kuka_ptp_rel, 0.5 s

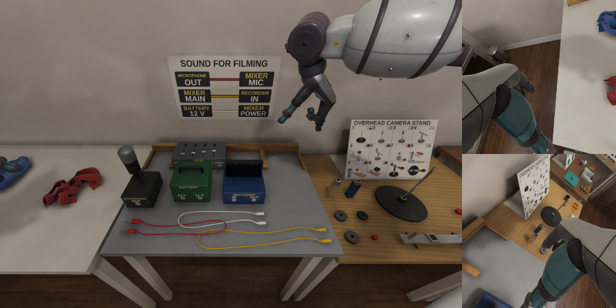R joints 147 65 -119 112 -88 106 -34, 613 -414 335, 6 25 -97, -24 -94 -25, 83, tips 21 -14 152, 22 125 154, 9 54 93. L joints 148 66 -120 112 -89 106 -34, 610 423 337, 7 -24 -97, 25 -93 25, 85, tips 21 14 152, 22 -129 153, 8 -55 93. Torso joints 486. Base. Head -18 40. Camera 193 -27 640, 73 -24 -64, -31 -95 0

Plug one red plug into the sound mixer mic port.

R: PTP_REL {A1 -0.08, A2 0.03, A3 -0.06, A4 0.03, A5 -0.04, A6 -0.07, A7 0.01}
R: GRIP(65.8)
R: SET_thumb({thumb_x 0.3, thumb_y 13.0, thumb_z 1.0})
R: SET_index({index_x -0.5, index_y -16.9, index_z 1.9})
L: PTP_REL {A1 -3.42, A2 -9.26, A3 0.90, A4 -1.19, A5 2.12, A6 -0.88, A7 3.76}
L: GRIP(64.2)
L: SET_thumb({thumb_x 0.1, thumb_y -13.1, thumb_z 1.1})
L: SET_index({index_x 0.1, index_y 20.5, index_z 1.9})
